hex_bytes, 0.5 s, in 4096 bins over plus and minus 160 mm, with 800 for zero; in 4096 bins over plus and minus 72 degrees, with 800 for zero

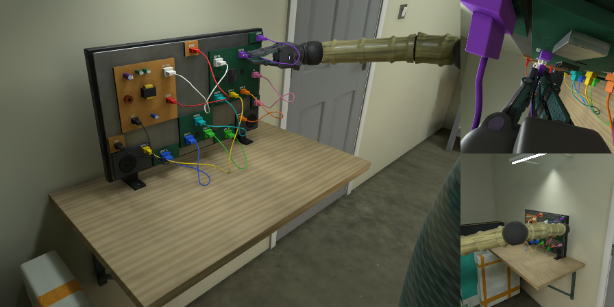R 84 244 1196, -92 -1 -38, -1 100 1, 9. Camera 589, 1 45 89, 100 -1 0

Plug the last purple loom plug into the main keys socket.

8AD7FE839800800800FFF
